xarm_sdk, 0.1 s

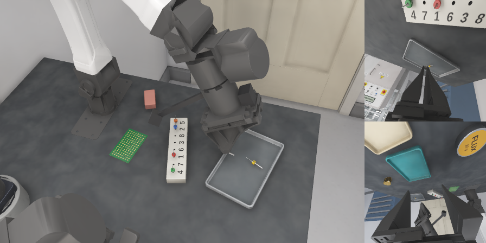R 266 -55 85, 12 55 -83, -99 16 -4, 75. L 378 222 62, 48 -12 -87, -8 98 -18, 7. Camera 445 -138 579, -25 59 -77, 94 33 -5
right.set_servo_cartesian([265.6, -54.6, 84.8, -177.0, 34.2, -97.3])
right.set_gripper_position(850)
left.set_servo_cartesian([378.0, 222.4, 62.4, -168.5, 27.2, -170.0])
left.set_gripper_position(75)

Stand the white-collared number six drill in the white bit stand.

right.set_servo_cartesian([265.5, -54.4, 84.9, -177.0, 34.2, -97.3])
left.set_servo_cartesian([365.3, 222.8, 68.9, -166.0, 19.2, -160.9])
left.set_gripper_position(0)
